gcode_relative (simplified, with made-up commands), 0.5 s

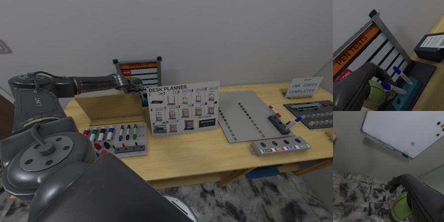R 458 -657 415, -1 -1 -100, 23 -97 1, 46, tips 15 16 124, 24 77 126, 7 77 126, -10 40 66, -22 39 60. L 516 554 149, 22 9 -97, -92 -30 -24, 8, tips 15 -34 125, 23 -57 125, 7 -56 126, -10 -43 56, -22 -42 51. Base. Head 34 48. Camera 88 45 655, 55 38 -74, 56 -83 0

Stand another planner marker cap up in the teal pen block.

T2 G91 G1 X15.4 Y4.7 Z-1.7 A-2.5 B8.2 C-0.2 S0.0
